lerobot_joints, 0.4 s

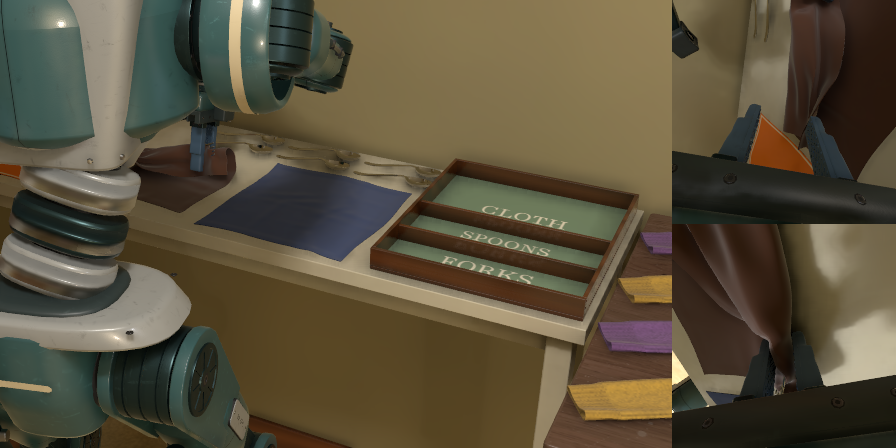R joints 66 3 -79 54 78 -90 -26, 487 3 21, -25 6 -97, 93 -25 -26, 18. L joints 38 52 -73 126 2 -61 -20, 456 140 80, 77 -21 -60, -58 15 -80, 47. Torso joints 376. Base. Camera -992 -493 719, 87 16 -46, 18 -98 1
{"right_j1.pos": 65.7, "right_j2.pos": 2.8, "right_j3.pos": -79.2, "right_j4.pos": 53.5, "right_j5.pos": 78.3, "right_j6.pos": -90.0, "right_j7.pos": -26.0, "right_grip.pos": 17, "left_j1.pos": 38.1, "left_j2.pos": 52.0, "left_j3.pos": -73.4, "left_j4.pos": 126.2, "left_j5.pos": 1.6, "left_j6.pos": -60.8, "left_j7.pos": -19.8, "left_grip.pos": 43, "t1.pos": 376.4, "forward.pos": 0.0, "left.pos": 0.0, "turn_left.pos": 0.0}

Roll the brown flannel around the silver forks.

{"right_j1.pos": 65.7, "right_j2.pos": 2.9, "right_j3.pos": -79.2, "right_j4.pos": 53.6, "right_j5.pos": 78.3, "right_j6.pos": -89.9, "right_j7.pos": -26.0, "right_grip.pos": 15, "left_j1.pos": 48.8, "left_j2.pos": 48.9, "left_j3.pos": -71.9, "left_j4.pos": 124.7, "left_j5.pos": 28.9, "left_j6.pos": -72.4, "left_j7.pos": -30.1, "left_grip.pos": 50, "t1.pos": 376.4, "forward.pos": 0.0, "left.pos": 0.0, "turn_left.pos": 0.0}
